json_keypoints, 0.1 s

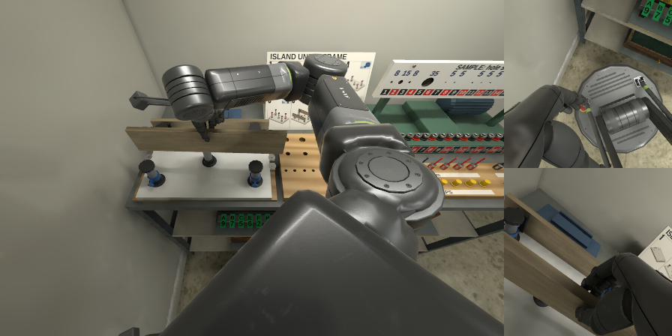R 410 -251 1031, 1 0 -100, 71 -71 0, 10, tips 15 32 125, 24 58 125, 5 57 125, -10 43 56, -22 42 51. L 101 145 789, -61 -35 -71, -75 -2 66, 96, tips 15 12 123, 21 -106 124, 4 -106 125, -13 -107 122, -28 -104 102. Base. Head -46 54. Camera 47 -54 1418, 40 -42 -81, -72 -69 1
{"right": {"points": [409.3, -251.7, 1151.4, 399.4, -240.4, 1031.3, 420.8, -261.9, 1031.4], "thumb": [14.6, 32.1, 124.7], "index": [23.7, 57.8, 125.2], "middle": [4.7, 57.0, 125.5], "ring": [-10.2, 42.6, 56.2], "little": [-21.8, 41.7, 50.7]}, "left": {"points": [173.8, 187.2, 874.7, 57.2, 143.3, 827.5, 144.6, 146.1, 751.3], "thumb": [15.1, 12.0, 123.1], "index": [21.1, -105.7, 124.2], "middle": [4.0, -106.2, 125.3], "ring": [-12.5, -106.9, 121.5], "little": [-28.1, -104.4, 102.2]}, "base": [0.0, 0.0, 0.000], "head": [-0.803, 0.942]}

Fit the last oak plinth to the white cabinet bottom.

{"right": {"points": [383.3, -205.4, 1152.8, 376.2, -197.6, 1032.9, 390.3, -211.8, 1032.8], "thumb": [16.2, 58.0, 114.7], "index": [21.8, 46.4, 120.8], "middle": [4.9, 43.7, 118.6], "ring": [-10.5, 42.1, 55.9], "little": [-21.4, 41.7, 50.6]}, "left": {"points": [174.0, 187.5, 874.4, 57.4, 143.6, 827.3, 144.8, 146.3, 751.1]}, "base": [-0.1, -0.1, 0.000], "head": [-0.801, 0.939]}
